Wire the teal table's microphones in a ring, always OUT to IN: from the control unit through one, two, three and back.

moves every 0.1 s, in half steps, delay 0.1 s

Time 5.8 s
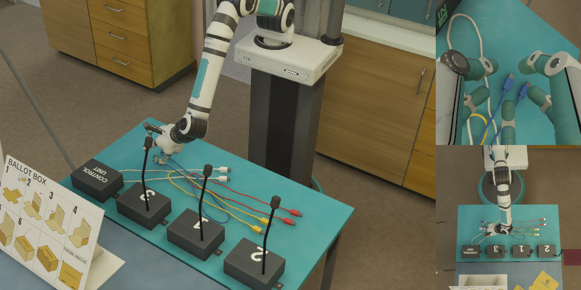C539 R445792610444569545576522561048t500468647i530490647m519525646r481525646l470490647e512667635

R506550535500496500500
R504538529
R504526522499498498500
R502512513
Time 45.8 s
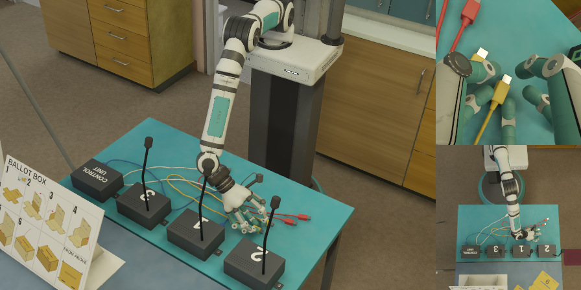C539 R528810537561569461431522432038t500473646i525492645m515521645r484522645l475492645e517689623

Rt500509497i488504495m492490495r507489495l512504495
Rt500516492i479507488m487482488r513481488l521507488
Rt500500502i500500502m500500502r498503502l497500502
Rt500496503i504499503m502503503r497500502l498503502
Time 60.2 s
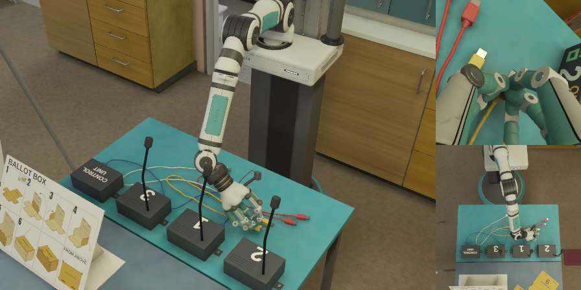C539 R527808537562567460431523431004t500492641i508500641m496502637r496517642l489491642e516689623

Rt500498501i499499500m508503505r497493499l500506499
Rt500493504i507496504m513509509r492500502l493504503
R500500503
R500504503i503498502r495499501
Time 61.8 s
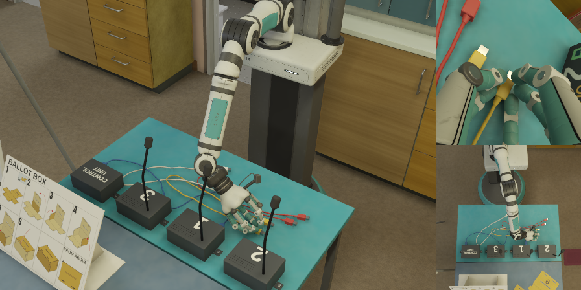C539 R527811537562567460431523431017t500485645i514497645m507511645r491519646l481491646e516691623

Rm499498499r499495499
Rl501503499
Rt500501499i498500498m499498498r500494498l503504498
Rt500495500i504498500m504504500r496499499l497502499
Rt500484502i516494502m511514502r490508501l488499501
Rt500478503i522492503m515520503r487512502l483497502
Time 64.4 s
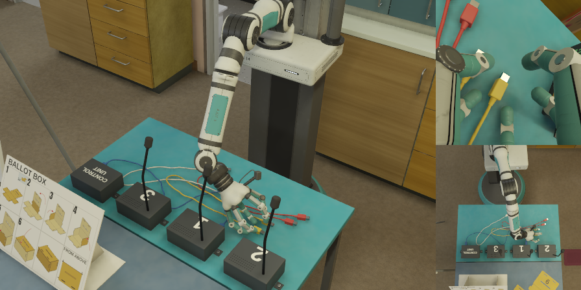C539 R527807537562567460431523431065t500462647i536488647m522530647r472535648l457489648e516688623

Rr497502501l495500501
R498498507t500502500i498501500m499498500r501499500l501499500
R494480515501500502500t500505500i495502500m497496500r506495499l508500499
R490464523t500505500i495502500r507494499l510500499
R486464528502502503500t500504500m498497500r506494499l509501499
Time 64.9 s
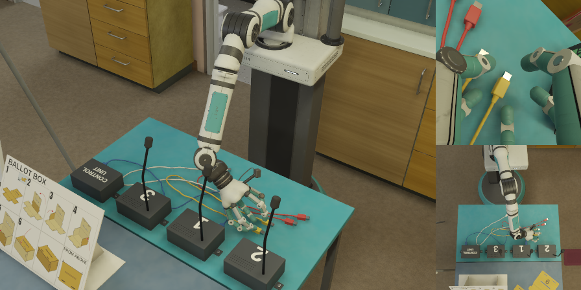C539 R526805538562568460431522431058t500465647i533489647m520528647r475533648l461488648e516686624

R486478531r505494499l507502499
R490490520501500502500t500503499i495501499m497496499r503495498l505502498
Rt500507497i490503496m494492496r506492496l510503496
R501498502t500500501i501500500m500501500r501499500l501500500
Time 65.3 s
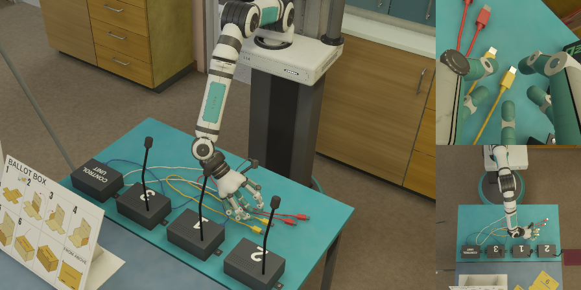C539 R524801543560569460430522432047t500469646i529491646m518525646r481526646l470490646e515679627

Rt500498501i504499501m502503501
hold
Ri502499501
R504502495
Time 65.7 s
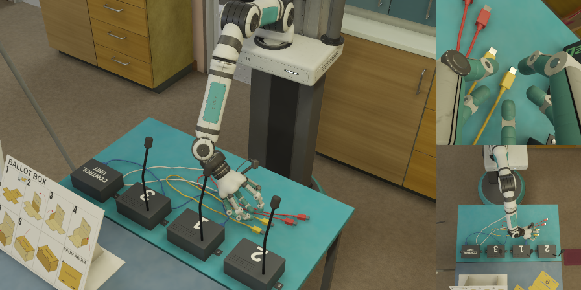C539 R524801543560569461430522432047t500469646i530490646m518525646r481525646l470490646e515679627

R513508480500502500500
R517516472500504500500
R515520476
R512520483500502500500
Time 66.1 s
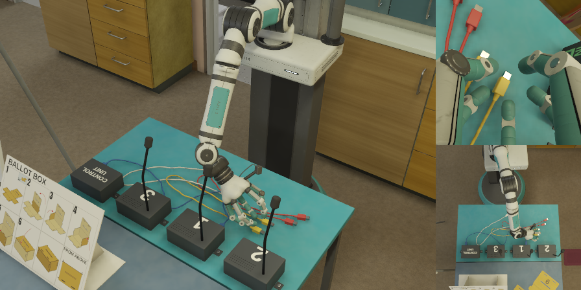C539 R527804538560569460429523433047t500468646i530490647m518526646r481526646l470490647e517682625

R510520490
R504516495
R502512499i499500500
R500508503t500502500i497501500m499498500r501498500l502501500
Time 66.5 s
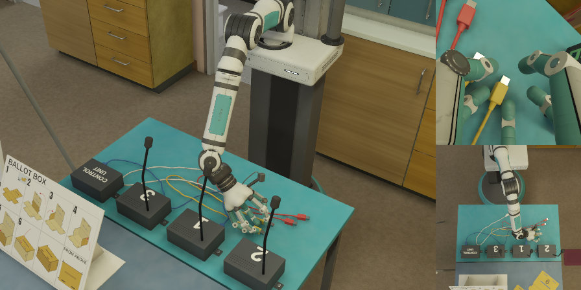C539 R529809536560570460429523434047t500468646i530490647m518526646r481526646l470490647e518687623

R498504504t500505498i492503497m496494498r505494497l507502497
R496502505t500501500i498501500m500499500r501499500l501500500
R496502505t500503501i498501501m499498501r502498501l503501501
Rt500502500i496501499m497496499r502497499l504501499
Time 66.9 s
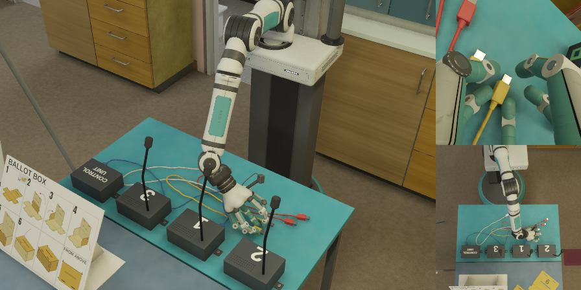C539 R528810536560570460429523434041t500471646i526491646m517523646r484523646l473491646e517689622

Rt500512495i483506492m489486492r510486492l517506492
Rt500502500i498501500m499499500r501499500l501501500
Rt500498501i503499502m502503502
R500498503t500501500i499500500m500499500r500496499l502503499
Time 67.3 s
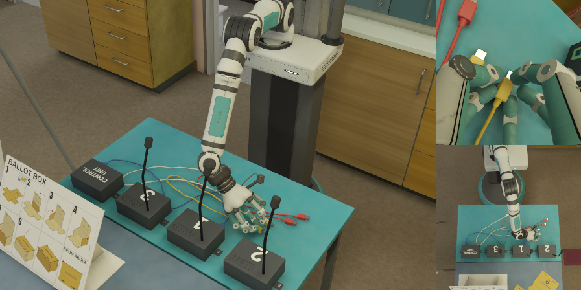C539 R528810536560570460429523434028t500477645i518494644m512517644r489520645l479491645e517689622

Rt500510495i486504492m492488493r508486492l515506492
Rt500516491i478507485m486481486r513479485l523509485
Rt500512493i484505489m490486489r510482488l519509488
Rt500502499i496502498m497496497r502489495l509509494
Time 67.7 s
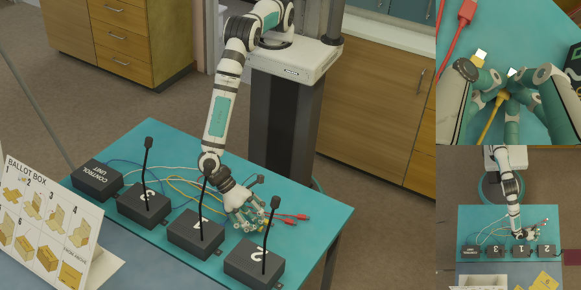C539 R528810536560570460429523434011t500487640i507497637m507509639r496515641l487489641e517689622

Rm496496497r501489495
Rt500505497i493503496m493491493r504484490l514512490
R500492503
R500484503
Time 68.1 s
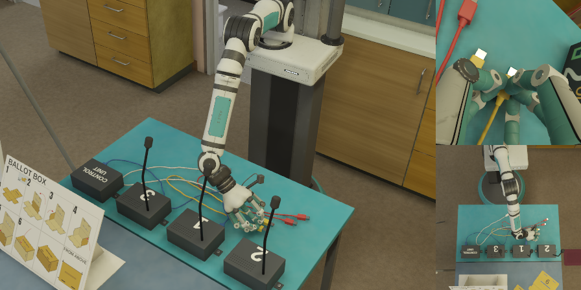C539 R528810536560570460429523434011t500487640i505497637m507509639r496515641l487489641e517689622

R500472503
R498468501
R498476501
hold
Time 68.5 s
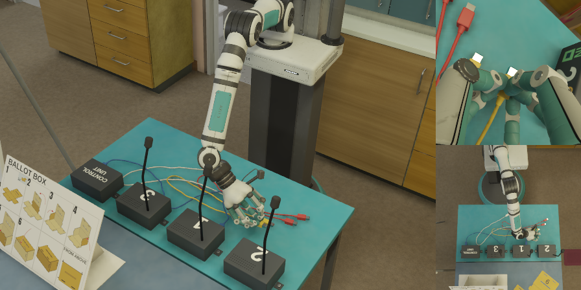C539 R528805536559570460429523434011t500487640i505498636m507509639r496515641l487489641e518685623

hold
R498496504500502500500
R492486506500508500500
R486474511500518500500
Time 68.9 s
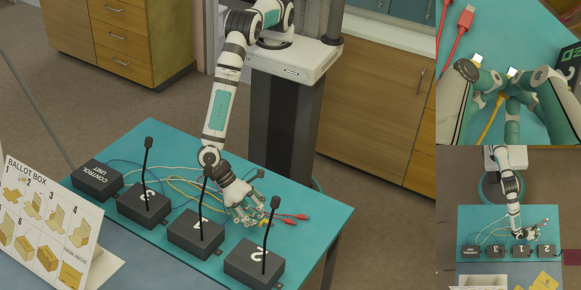C539 R527804537558570458427523436011t500487640i505498636m507509639r496515641l487489641e518683624

R474466519500534500500r504485491
R463464527501548502500
R455472541501556502500
R454482552503562500500
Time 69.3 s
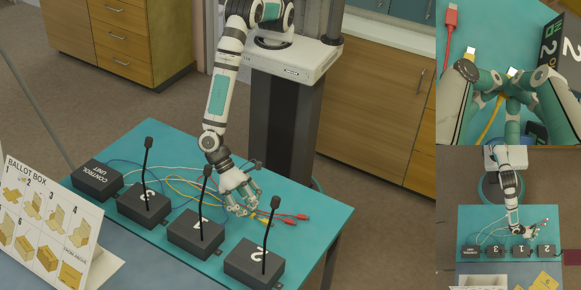C539 R520797542541570442410523463010t500487640i505498636m507509639r497515641l487489641e518669630

R456490555503560500500
R462494553502556499500
R465498551502552499500
R462504546501552502500r503485491
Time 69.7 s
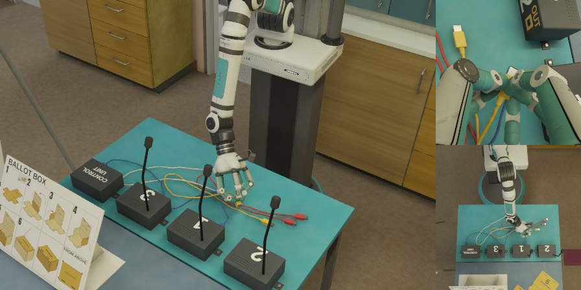C539 R511796552517571432403524500010t500487640i505498636m507509639r497515641l487489641e520661635

R459510543501552502500
R459514538502554499500
R454522525502556499500
R450530513502558499500
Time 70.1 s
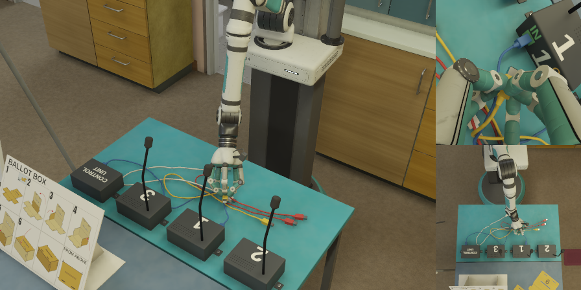C539 R502799560490572431411524538010t500487640i505498636m507509639r497515641l487489641e522658636

R450532500500556500500
R455528486500552500500
R463522480500544500500r503484491
R472516479500532500500
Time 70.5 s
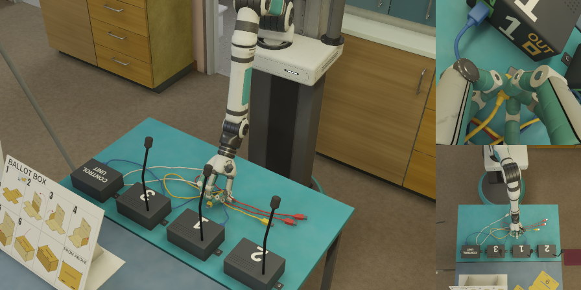C539 R491806559465573441433524570010t500487640i505498636m507509639r497515641l488489641e525664631

R477510480500520500500
R479506478
R485504484l513513489
R492500493
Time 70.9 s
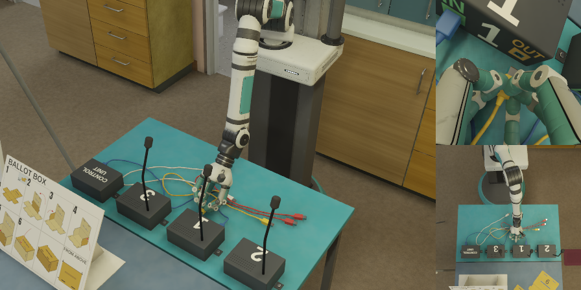C539 R486809555458573446442524578010t500487640i505498636m507509639r497515641l488489641e526669627

hold
hold
R495498496492498503500
R490500490489498506500
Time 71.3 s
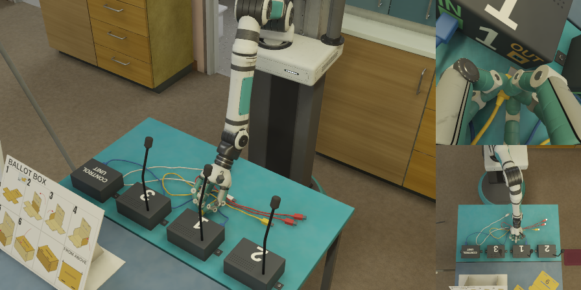C539 R485809554458572446441524577010t500487640i505498636m507509639r497515641l487489641e525670627

R490500490492498503500
R491498492
R491498492498500501500
R492498493
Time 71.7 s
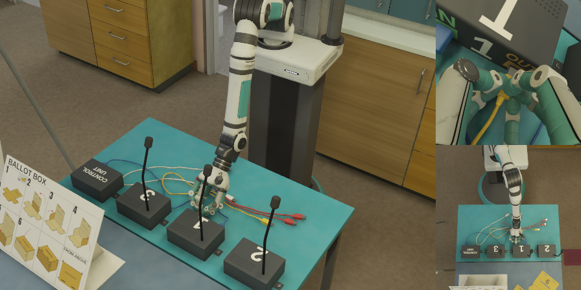C539 R483809551457569442440526576010t500487640i505498636m507509639r497515641l487489641e524672626

hold
hold
R496498498
hold
R496498498497500502500t500508495i491504493m490487489r505480487l517514486
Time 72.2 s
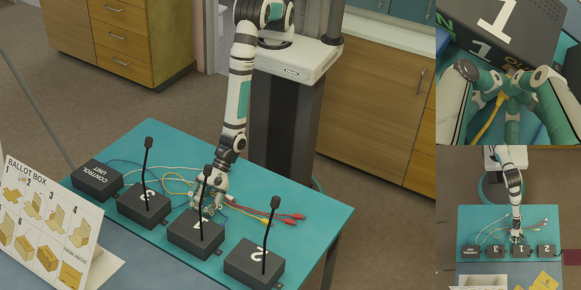C539 R483809551457569442440526576010t500487640i504498636m507509639r497515641l487489641e524673626

R496498498486500511500t500513491i485506487m486482483r509475480l523517479
R495496496476500518500t500514490i484506486m486481482r509474479l524517478
R491496492481500512500r511475479
R489496488i486505487m486481481l524517478
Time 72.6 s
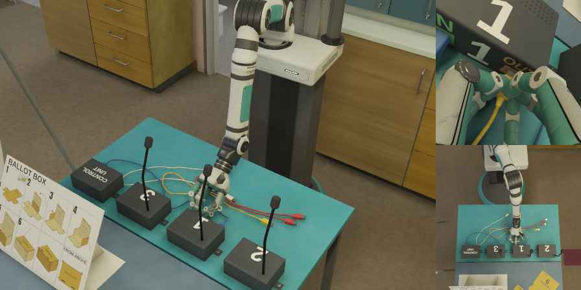C539 R482809550452559435438529573008t500489639i503499635m506509639r497514641l488489641e524677624

R488494487
R485494484
R487494482i487504488
R486494481
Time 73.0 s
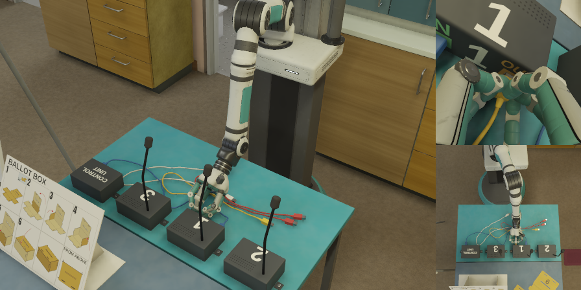C539 R482809550452558435438529572008t500489638i502499634m506509639r497514640l488488641e524677624

R484496479i487504489
R485498484l523518479
Rr510476480
hold
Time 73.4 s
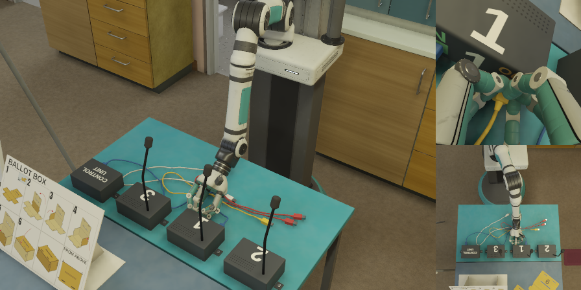C539 R481809548452558435438529572008t500489638i502499634m507508639r498514640l489488640e523677624

hold
R497496500
R502496506
R503496508
hold
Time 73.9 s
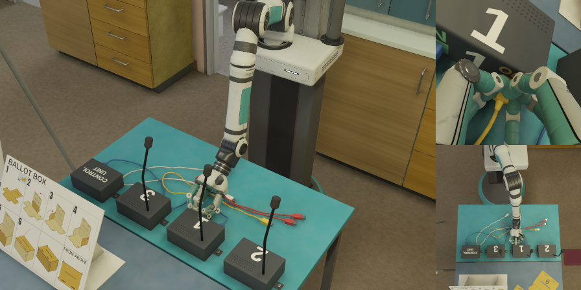C539 R481809548451558434438530572008t500489638i502499634m507508639r498514640l489488640e524677624

hold
R502496506497500502500t500511492m486482482r510477480l523516479
R502498506495500504500t500504497i496501497m491489490r505483488l516513487
R502498506t500490505i513496508m502504502r494499501l498506500
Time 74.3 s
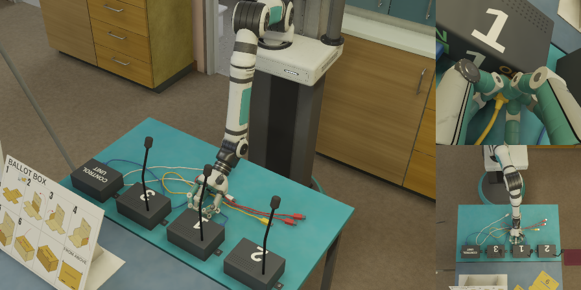C539 R481809548451556433437530572008t500489638i502499634m507508639r498514640l489488640e524677624

R503496508t500481508i527492512m511516507r485511506l484501506
R506496511t500481507i527492511m511517507r483513506l481500506
R509496516r485513505l481501505
R512486516500496500500i514495504m504506502r493505502l489501502
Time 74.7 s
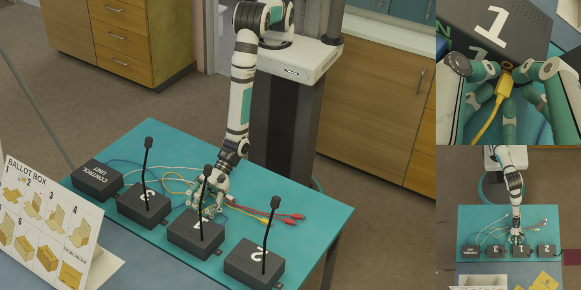C539 R482808550450555433437530572045t500469646i524492644m518523646r482526646l471489646e524677624

R519478518500492500500i512496504r499501501l497501501
R524474519502480499500i505499501r501498500l501500499
R529476518504464499500i499500500l502500500
R536474518504450499500i497501499l502500500
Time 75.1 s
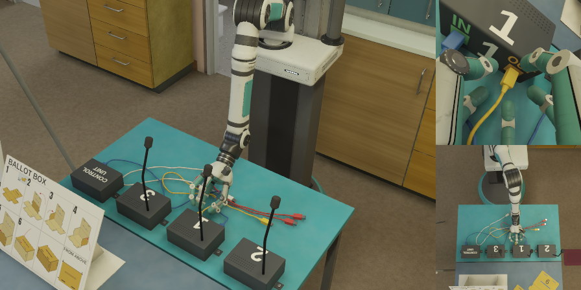C539 R487804553459556428429530564048t500468646i533489647m519525646r481526647l468490647e524672626

R548472517506442498500
R552474513507438500500
R553478508507438500500
R555482504507440500500
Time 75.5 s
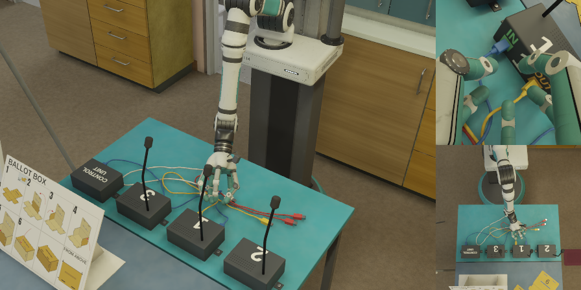C539 R498799555491560420409527530048t500468646i531490646m519525646r481526647l470490647e518665633

R554486499506438501500
R556488495506436501500
R560492493507436502500
R560496490505436504500
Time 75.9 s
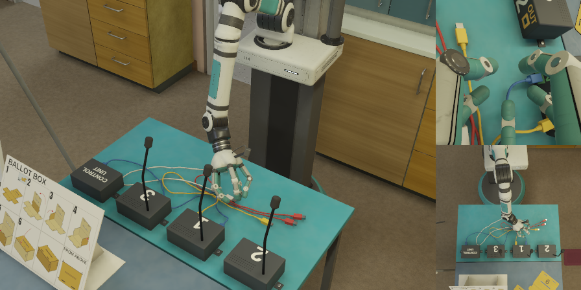C539 R512796554526564428404525488048t500468646i531490646m519525646r481526647l470490647e515663636

R560500490504434505500
R558502491505436506500
R551506495504446505500
R538510497502458503500
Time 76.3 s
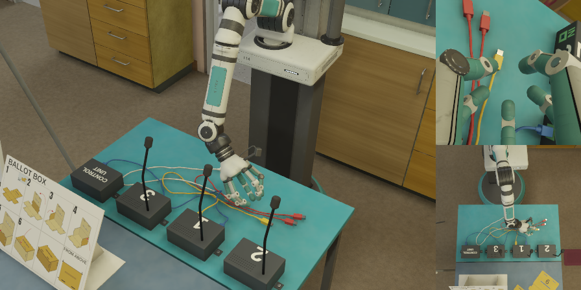C539 R526797552553568449419523446048t500468646i531490646m519525646r481526647l470490647e516667633

R526514498501472502500
R518514497501484502500
R509508498
hold
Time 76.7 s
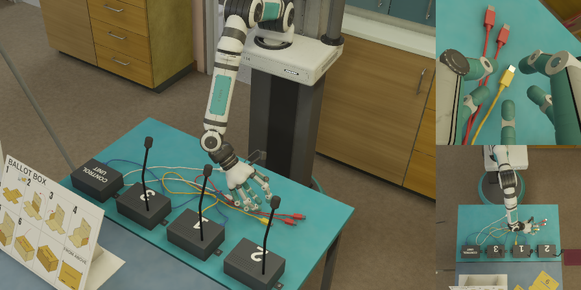C539 R531800552560569461430522432048t500468646i531490646m519525646r481526647l470490647e518672629

R500498503
hold
R500500500
R507506490501500502500
R518514477504502505500
